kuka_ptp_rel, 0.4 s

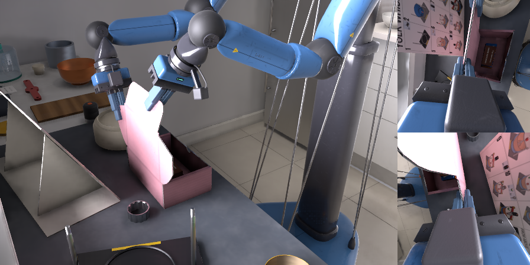R joints 2 35 56 28 -92 -90, 640 -128 960, 1 47 -88, 100 -1 0, 7. L joints -9 21 95 23 -87 -83, 623 44 1055, 37 -46 -81, -91 0 -42, 7. Torso joints 795. Base. Camera 960 777 1421, -47 -74 -48, -84 54 -1

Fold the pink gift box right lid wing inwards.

R: PTP_REL {A1 0.04, A2 0.03, A3 -0.16, A4 -0.01, A5 0.12, A6 -0.21}
R: GRIP(0.0)
L: PTP_REL {A1 -1.42, A2 -11.70, A3 7.84, A4 -1.00, A5 20.49, A6 -8.59}
L: GRIP(0.0)
